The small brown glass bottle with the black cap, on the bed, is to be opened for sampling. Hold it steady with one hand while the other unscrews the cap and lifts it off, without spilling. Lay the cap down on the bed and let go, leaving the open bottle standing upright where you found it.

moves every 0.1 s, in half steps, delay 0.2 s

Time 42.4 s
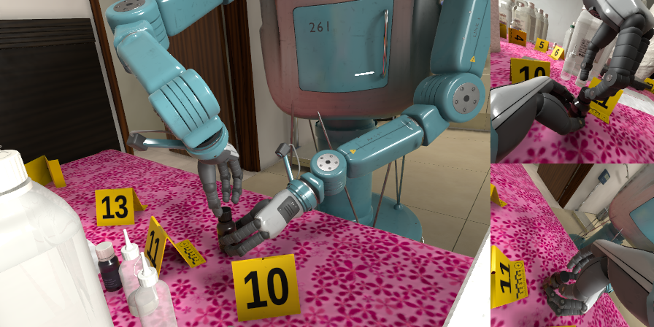C520 R488563378499600500551501586036t515522624i521572625m504572625e452489413 L489581378415550519522500597027t516474624i522432625m505432625e600533410

R500500500501608498500
R500500500500610500500e444498584
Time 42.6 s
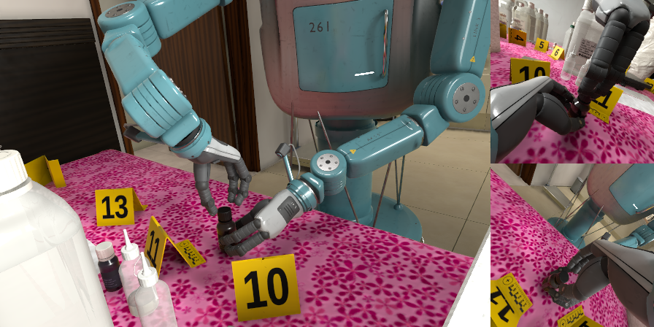C520 R487563378499600500581500559036t515522624i521572625m504572625e446489420 L489581378415550519522500597027t516474624i522432625m505432625e600533410

R500500500498610499500
R499500502498610499500
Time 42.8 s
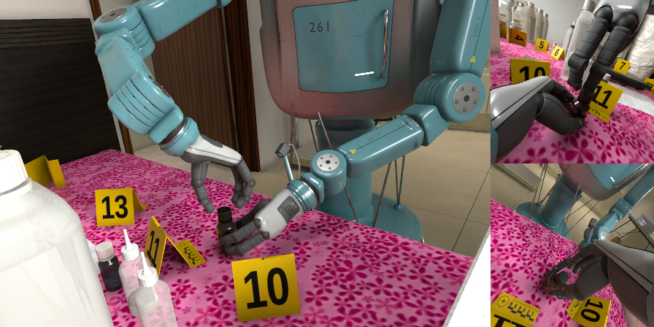C520 R487563377499600500597501522036t515522624i521572625m504572625e440489429 L489581378415550519522500597027t516474624i522432625m505432625e600533410

R499500502498600499500e467482568
R502500501498588499500
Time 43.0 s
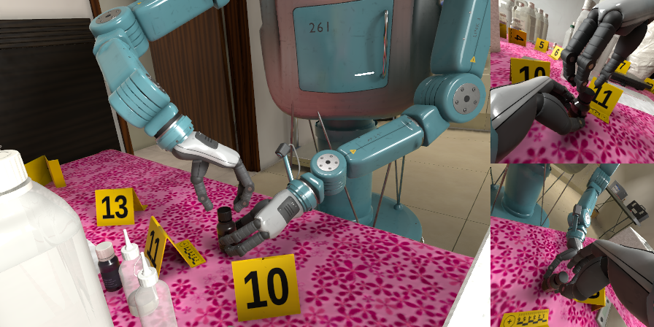C520 R487563378499600500598501482036t515522624i521572625m504572625e435488438 L489581378415550519522500597027t516474624i522432625m505432625e600533410

R504500501499580498500e487504548
R505500504501578498500e499534556
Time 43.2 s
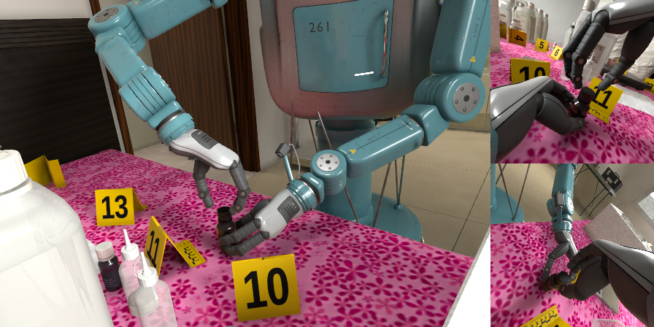C520 R487563377499600500587501451036t515522624i521572625m504572625e433486443 L489581378415550519522500597027t516474624i522432625m505432625e600533410

R503500503501578498500e512556561
R498498499498578499500e523562554
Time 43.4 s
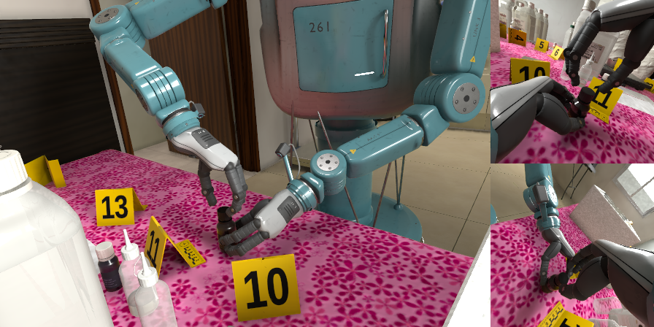C520 R488564378500600501570501429036t515521624i521572625m504572625e432489449 L489581378415550519522500597027t516474624i522432625m505432625e600533410

R496500499498574499500
R497500497498564499500
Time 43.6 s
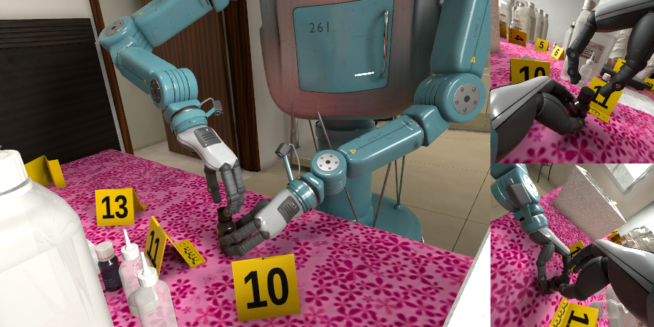C520 R488563378500600500547500412036t515521624i521572625m504572625e434496455 L489581378415550519522500597027t516474624i522432625m505432625e600533410

R499498498499540502500
R501500498499514502500
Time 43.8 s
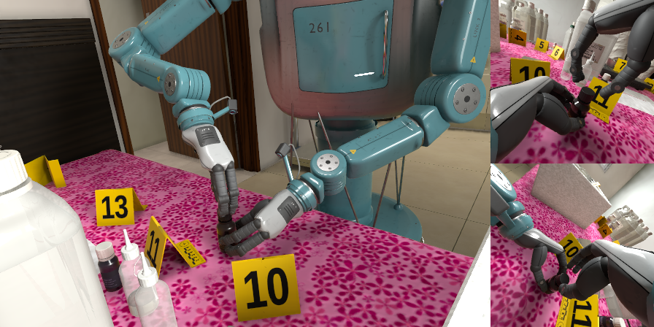C520 R487563378501600500525500403036t515521624i521572625m504572625e437501458 L489581378415550519522500597027t516474624i522432625m505432625e600533410

hold
hold
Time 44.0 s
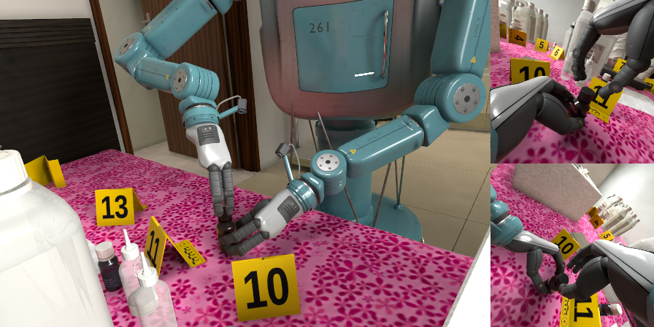C520 R487563378500600500518500402036t515521624i521572625m504572625e438502458 L489581378415550519522500597027t516474624i522432625m505432625e600533410

hold
Rm500499500
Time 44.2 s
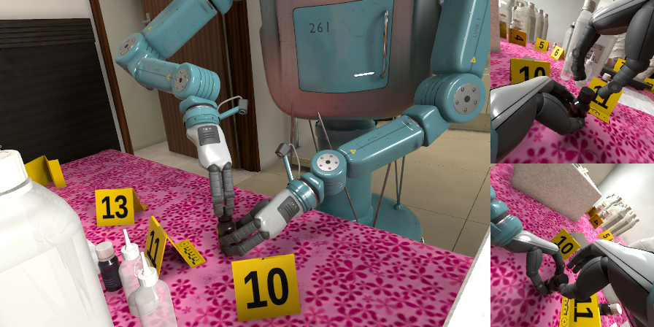C520 R487563378500600500519500402036t515521624i521572625m504572625e438502458 L489581378415550519522500597027t516474624i522432625m505432625e600533410

R501508504t500505500i500495500m500494500
R502518507t500511500i500489500m500488500
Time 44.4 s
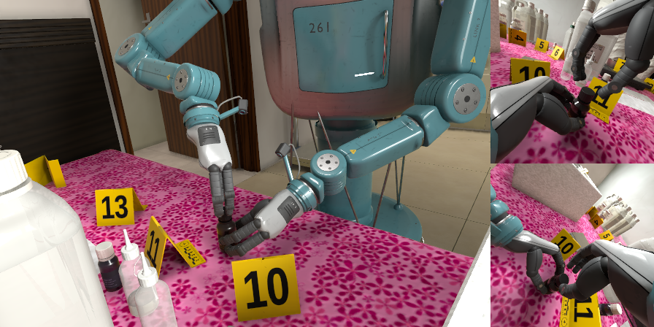C520 R487563378500600500519500402036t515521624i521572625m504572625e438502458 L489581378415550519522500597027t516474624i522432625m505432625e600533410

R501522504i500489500
R499520502t500508500i500495500m500495500
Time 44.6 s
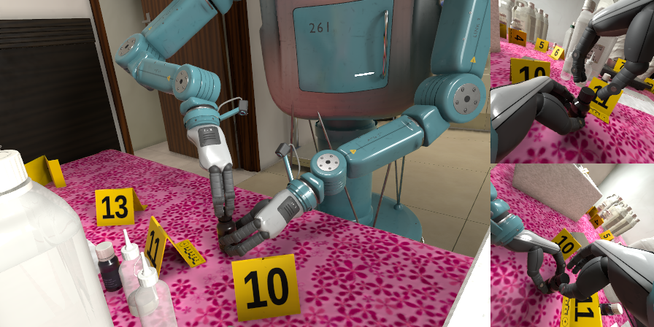C520 R488565378500600500519500402026t515526624i521567625m504567625e438503458 L489581378415550519522500597027t516474624i522432625m505432625e600533410

R499514502t501502499i500498499
Rt502514496i499492497m501496498
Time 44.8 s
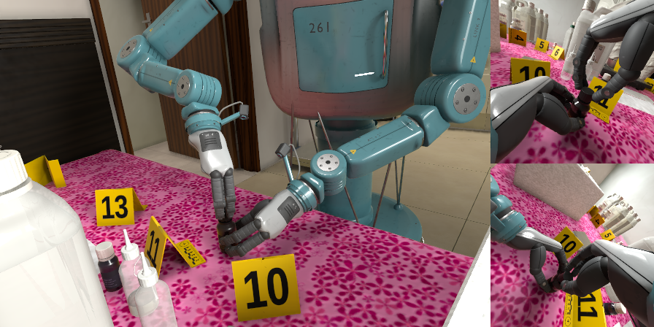C520 R488567378500600499519499402019t515528625i522563626m504562626e439503459 L489581378415550519522500597027t516474624i522432625m505432625e600533410

Rt503523491i499485494m501492496
R499504502502496501500t503527490i499483494m501491496
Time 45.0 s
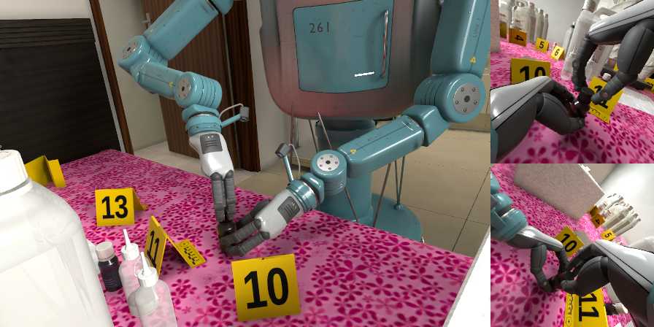C520 R488567378500600499519499402019t515529624i521563625m504562626e439504459 L489581378415550519522500597027t516474624i522432625m505432625e600533410

R499504502502474501500i499483494m500490496
R499504502502448501500
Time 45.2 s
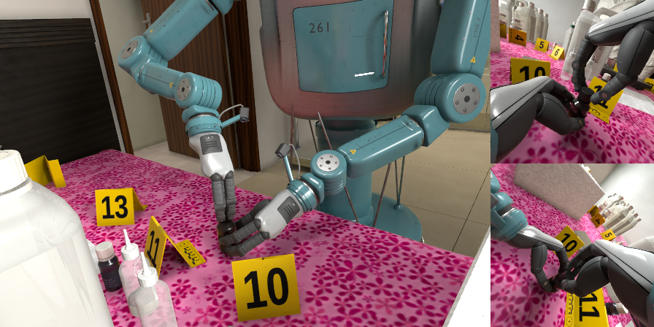C520 R488567378500600500520500402016t515531624i522562625m504562625e439503459 L489581378415550519522500597027t516474624i522432625m505432625e600533410

R498504501500430500500
R499502502501422498500e474438449
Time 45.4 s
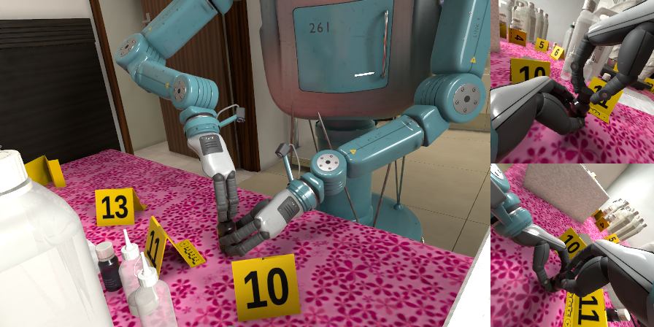C520 R488568379499600500543500410016t515531624i522561625m503561625e437500457 L489581378415550519522500597027t516474624i522432625m505432625e600533410

R498502501500420500500e479432432
R494504498502424501500
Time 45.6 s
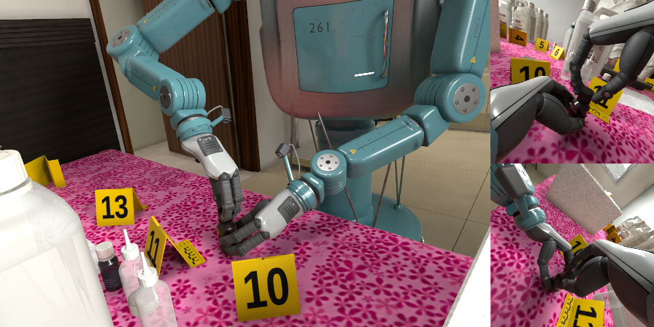C520 R488567379500600500561500421016t515531624i522561625m503561625e434494452 L489581378415550519522500597027t516474624i522432625m505432625e600533410

R496504499502428501500
R498502499500422500500t501524491m501492497
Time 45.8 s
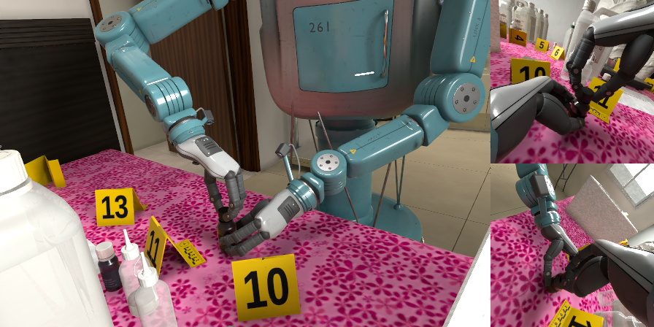C520 R487568379499600500581501441016t516531624i522561625m503561625e433488446 L489581378415550519522500597027t516474624i522432625m505432625e600533410

R500502500500406500500
R500502500500394500500e538510423
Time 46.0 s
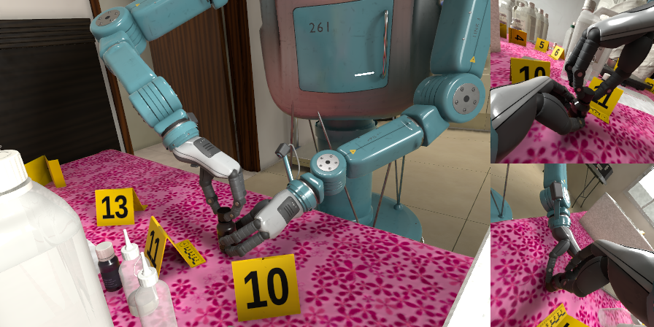C520 R487567379499600500594501465016t516531624i522561625m503561625e434489441 L489581378415550519522500598027t516474624i522432625m505432625e600533410

R500502500502390501500i498485495
R500502500502390501500
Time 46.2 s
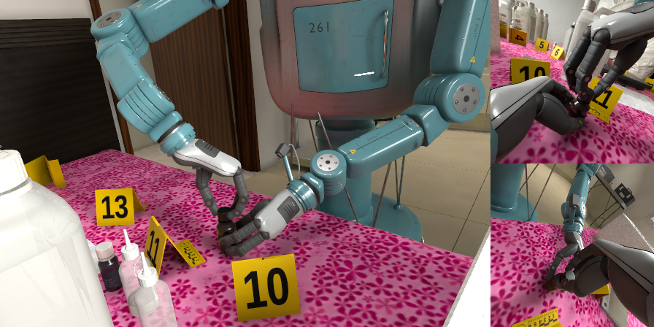C520 R487567379499600499600501502016t516530624i522561625m503561625e438490434 L489581378415550519522500597027t516474624i522432625m505432625e600533410

R500502500502390501500e559502414
R500502500500390500500t501523492
